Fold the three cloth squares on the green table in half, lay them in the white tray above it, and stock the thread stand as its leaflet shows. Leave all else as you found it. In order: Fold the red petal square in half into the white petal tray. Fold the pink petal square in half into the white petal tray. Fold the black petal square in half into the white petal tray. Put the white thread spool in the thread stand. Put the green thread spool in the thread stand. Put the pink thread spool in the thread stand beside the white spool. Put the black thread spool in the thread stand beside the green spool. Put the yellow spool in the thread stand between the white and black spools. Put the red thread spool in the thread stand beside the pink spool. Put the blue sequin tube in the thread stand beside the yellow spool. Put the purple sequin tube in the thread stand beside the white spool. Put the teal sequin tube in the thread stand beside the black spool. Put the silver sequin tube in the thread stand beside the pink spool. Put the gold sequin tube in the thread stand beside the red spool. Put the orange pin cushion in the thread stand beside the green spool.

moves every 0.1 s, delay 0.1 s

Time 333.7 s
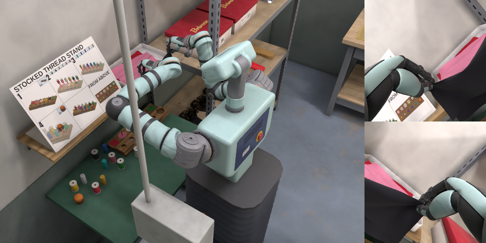C545 R477756620456587522432451555000t513535603i519546605m504547604e532799596 L449756578461587529570549449000t513462603i521455605m503457603e434736497

R491462504503501503500i498485493 L491463505503500504500
R488467506503500503500 L488467507502500503500
R482476511502500503500 L482476510502500502500
R477485514 L476486514
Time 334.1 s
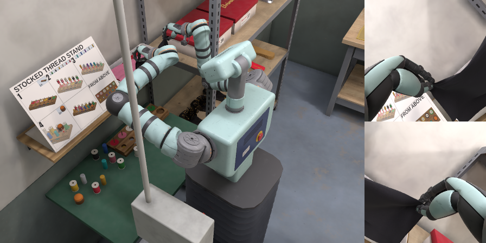C545 R472740623452584526435446553000t514535603i519546605m504547604e526787601 L444741581456584532568554450000t513462603i521455605m503457603e435730496

R474495516 L473496516
R474502516500500500500 L473502516500500500500
R480504512 L480504512
R489504507500500500500 L489504506500500500500
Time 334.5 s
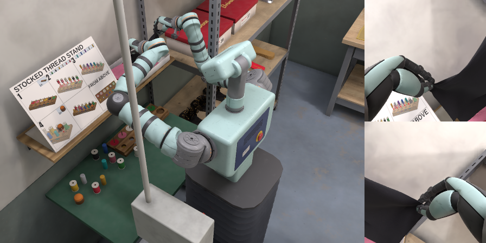C545 R461738630452584526435446553000t514535603i519546605m504547604e525781603 L433738589456584532568554451000t513462603i521455605m503457603e436732498

R496502501 L496502501
hold
hold
hold
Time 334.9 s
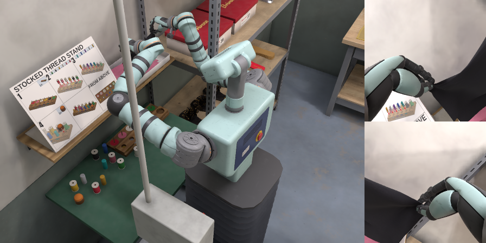C545 R458739633452584526435446553000t514535603i519546605m504547604e525781604 L429740591456584532568554451000t513462603i521455605m503457603e436733498

R500499499
hold
hold
hold
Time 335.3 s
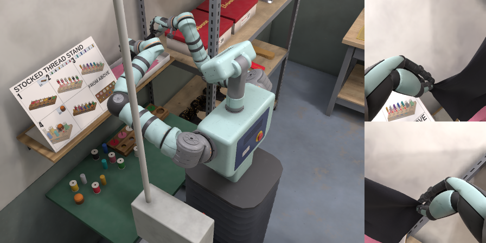C545 R458739633452584526435446553000t514535603i519546605m504547604e526781604 L429740591456584532568554451000t513462603i521455605m503457603e436733498

hold
hold
hold
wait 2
Re495501495
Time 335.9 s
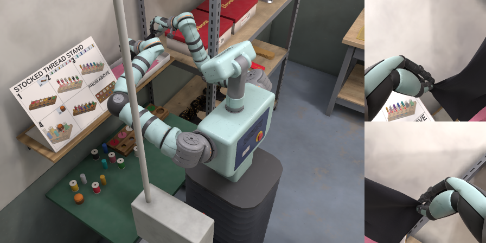C545 R458739633452584526435446553000t514535603i519546605m504547604e526781604 L429740591456584532568554451000t513462603i521455605m503457603e436733498

Re488503488
Re486504484
hold
hold
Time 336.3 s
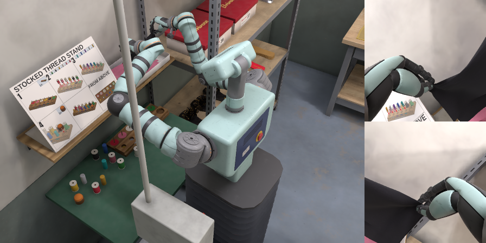C545 R458739633452584526435446553000t514535603i519546605m504547604e521782600 L429740591456584532568554451000t513462603i521455605m503457603e436733498

L501499499
hold
hold
hold
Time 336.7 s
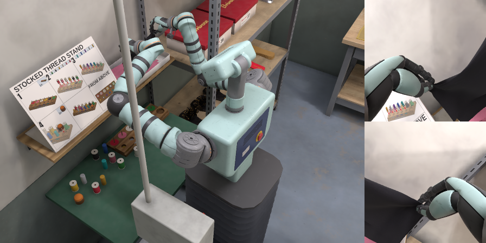C545 R458739633452584526435446553000t514535603i519546605m504547604e521782599 L429740591456584532568554451000t513462603i521455605m503457603e436733498

R501500498 L502501498
R502502498 L503503498
R503505499 L504507499500500499500
R504508500500500499500 L505510500
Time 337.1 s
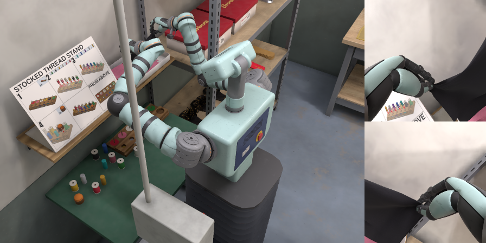C545 R458740633452584526435446553000t514535603i519546605m504547604e521783599 L430741591456584532568554451000t513462603i521455605m503457603e436734499

R504510501499500499500 L504511501499500499500
R503511501499500499500 L503512501
R500511501 L501513501499500499500
R498512501499499499500 L499513501
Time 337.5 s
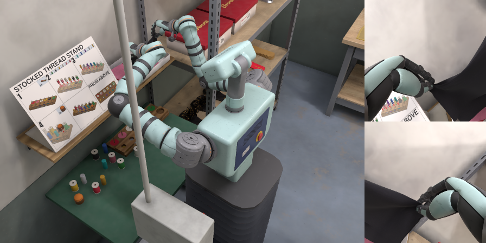C545 R459745633453584525434447554000t514535603i519546605m504547604e523786598 L431746592457585531569553450000t513462603i521455605m503457603e436736499

R496512502 L496512501500500499500
R494511503500500499500 L494512502
R493510503500500499500 L493510503499500499500
R492509504499500499500 L492509504499500499500
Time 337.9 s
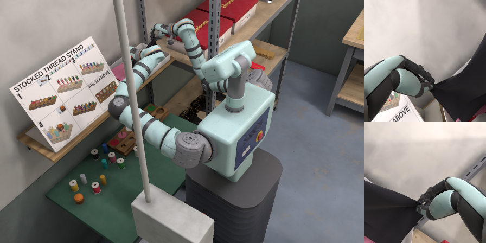C545 R457751635454585524433449554000t514535603i519546605m504547604e525789598 L430753593459586530570551450000t513462603i521455605m503457603e435740500

R491508505499500499500 L491509505500500499500
R491508505 L491508505500500499500
R491508504500500499500 L491508505
R491508504 L491508504e501501502
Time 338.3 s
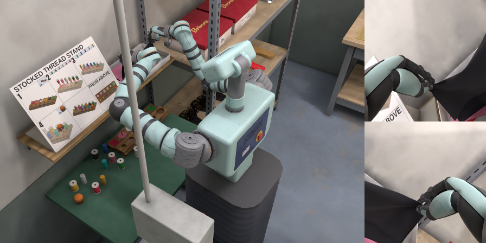C545 R453756638455586523433450555000t514535603i519546605m504547604e526790599 L426757596460587529571549449000t513462603i521455605m503457603e436742501

R491507504 L491508504500500499500
R492507504500500500500 L492507504499500499500
R495505503 L495505502
R497502501499500500500 L497502501
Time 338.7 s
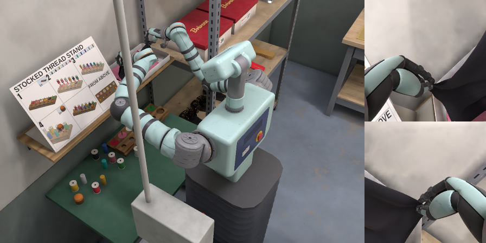C545 R449760640456587523432451555000t514535603i519546605m504547604e526790599 L421761599461588528571548449000t513462603i521455605m503457603e436743502

R499499499
hold
hold
hold
hold
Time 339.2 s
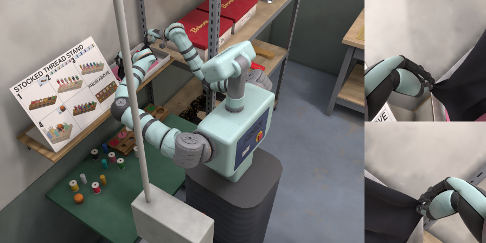C545 R448761641456587522432452555000t514535603i519546605m504547604e526790599 L421762600461588528571548448000t513462603i521455605m503457603e437744502

L501499498
hold
hold
R502498498
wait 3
R499500499 L500499499
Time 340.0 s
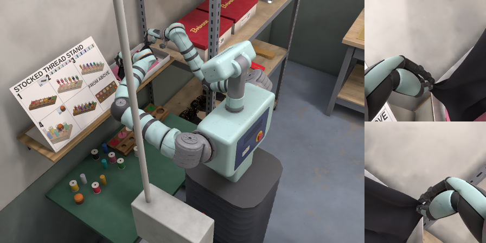C545 R449761641456587522432452555000t514535603i519546605m504547604e526790599 L421762600461588528571548448000t513462603i521455605m503457603e436744502

R497501500 L499501500
R495503502500500499500 L496503501
R494505503 L494505503500500499500
R493506504 L493506503
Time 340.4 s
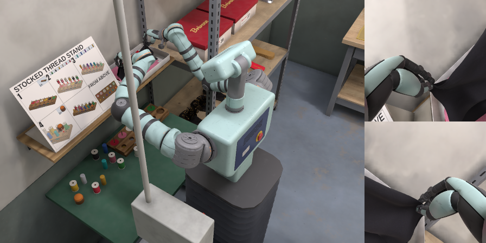C545 R446763642457588522432452555000t514535603i519546605m504547604e526790599 L419764601462588528571547448000t513462603i521455605m503457603e437745503

R492507505 L492507503
R492507504 L492507504
R492507504500500499500 L493507504500500500500
R492507504 L493506503
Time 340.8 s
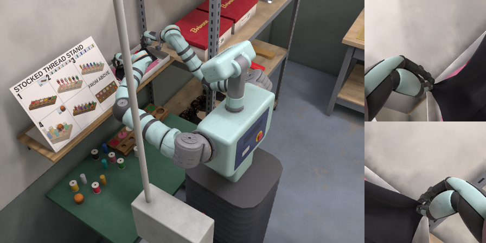C545 R443766645457588522431453555000t514535603i519546605m504547604e526789599 L416768603462588528571547448000t513462603i521455605m503457603e438746504

R493507504 L493506503
R493507503 L493506502500500500500
R493507503 L494506502
R494507503 L495505503
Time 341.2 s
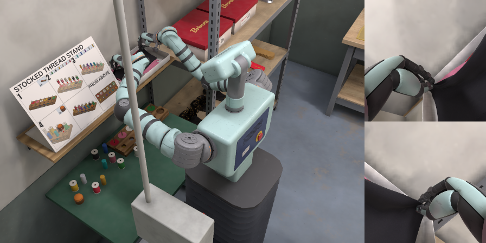C545 R439770647458588522431453555000t514535603i519546605m504547604e526788599 L412771605462588527571547448000t513462603i521455605m503457603e439748506

R494507503 L495505503
R495506502 L495505502
R496506501 L496505501
R497506500 L498505500
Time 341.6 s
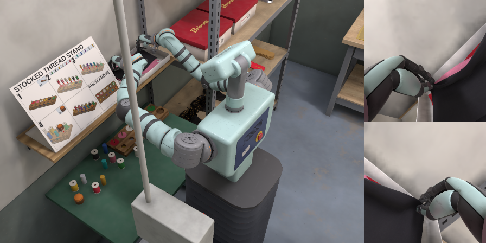C545 R437774649458588522431453555000t514535603i519546605m504547604e525788599 L410774607462588527571547448000t513462603i521455605m503457603e440749507

R498505500 L499504499
R500503499 L499502498
R500501499 L500501498
hold
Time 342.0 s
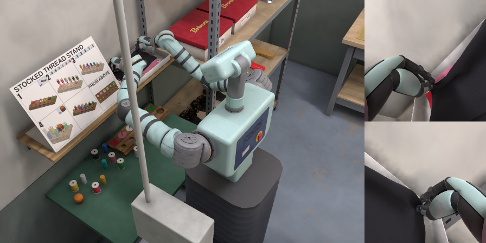C545 R436777650458588522431453555000t514535603i519546605m504547604e526789599 L409776608462588528571547448000t513462603i521455605m503457603e440751508

hold
hold
Rt501515493i497488495m500496498 Lt502487494i496512495m501502499
R501497498t500504498i498498498m500502500 Lt500499499i497503498m500495501
Rt499490501i499509500m500509501 Lt500513502i498492500m500488502
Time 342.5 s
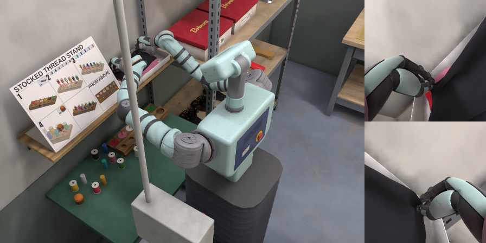C545 R435777650458588522431453555000t514535603i519546605m504547604e526789599 L409776608462588528571547448000t513462603i521455605m503457603e440751508

Rt500485501i500513500m500511501 Lt500518502i498487500m500486502
Rt500484502i500513501m500509501 Lt501519502i498486500m500489501
R501497498t500491501i500507500 Lt500510501i499492500
Rt500497500i500502500 L500497499t500504500m500498500
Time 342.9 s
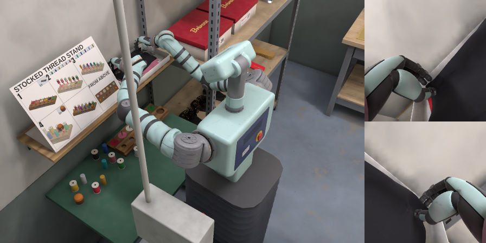C545 R436776650458588522431453555021t513523604i518557605m503557605e525788599 L409776608462588528571547448020t513477604i518444605m503443605e440751508

R501497499
R501496499t500499500m500501500 L501497498i500499500m500499500
R500494498i500501500 L501496497t500501500
R500491498 L501493497
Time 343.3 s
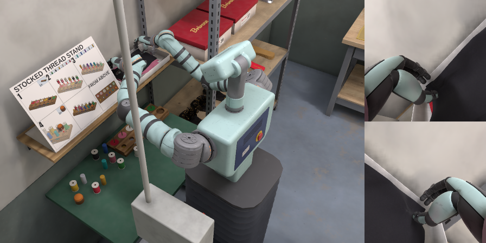C545 R436776650458588522431453555026t513520604i518559605m503559606e525788599 L409776608462588528571547448027t513480604i518441605m503441605e441751508

R501489498 L500492497
R501488498 L500490498
R501486498 L501488498500500499500
R501484499 L501487499
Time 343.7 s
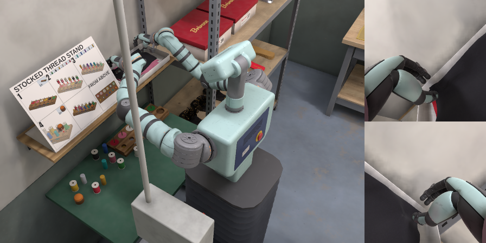C545 R436772650458588522431453555028t513519605i518560605m503560606e524786600 L409773607462588527571547448028t513481605i518440605m503440605e440749508

R501484498 L501486499
R501490498 L502491498
hold
hold
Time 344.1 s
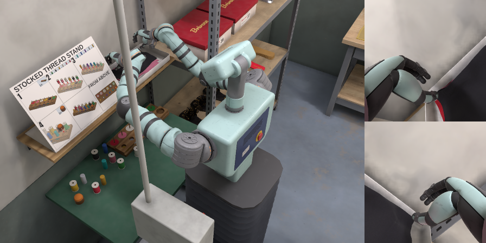C545 R436767650458588522431453555028t513519605i518560605m503560606e523783600 L409769607463589527572546448028t513481605i518440605m503440605e441747508

hold
R503496495t500495500i500505500m500505500 L504496496499500499500t500505500i500495500m500495500
R507495491499500499500t500489500i500510500m500511500 L508494493t500511500i500489500m500489500e498494497
R513493485499499497500t500487500i500513500m500513500 L513491489498500497500t500513500i500487500m500487500
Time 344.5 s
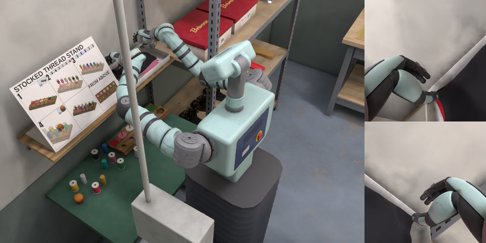C545 R436766649458588521431453556033t513517605i518563605m503562606e523783600 L410768607464589527572545448033t513483605i518438605m503438606e441747508

R518491480499499496500i500509500 L518489485496501495500
R520490478498500496500 L522487484495501493500
R521489477498500496500 L523487483495500493500
R522489476498500495500 L523487483495500493500
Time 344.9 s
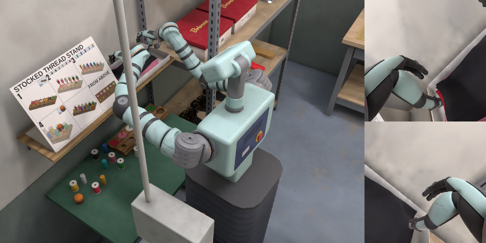C545 R445763639463591519428459556055t513506605i518573605m503573606e523787598 L419764600472594521575535444055t513494605i518427605m503426606e438743504

R522490476498500495500 L522487483495501493500
R520490477498499495500 L521487484495501493500
R518491479498499495500e499498499 L520488485496500494500
R514493484e501497503 L515490489497500495500
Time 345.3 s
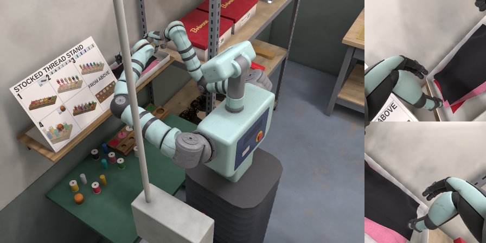C545 R453759631468593516425465557055t513505605i518573605m503573606e520788595 L428759594480597515577525442056t513495605i518427605m503426605e437740502

R510495490499500498500e499498500 L510494493498500497500
R505497495 L506497496
R502497498500500499500
L500499499499500500500
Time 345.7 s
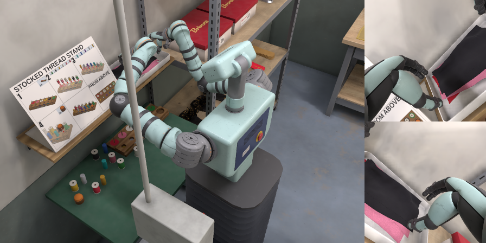C545 R456758627470594515425467557055t513505605i518573605m503573606e520788595 L431757591484598513578521441056t513495605i518427605m503426605e437737501

hold
L501498498
R502499497 L502498497
R506501494 L507499494
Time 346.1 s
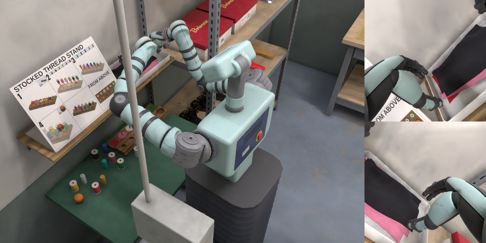C545 R456758627471594515425467557055t513505605i518573605m503573606e520788595 L431758591484598512578520441056t513495605i518427605m503426605e437737501

R513504490501500501500e510511503 L513500489
R523510484502500502500e519521503 L523500481500500499500
R531515478503500503500e521529495 L531501475
R534519476503500503500e526531495 L533506474499500499500
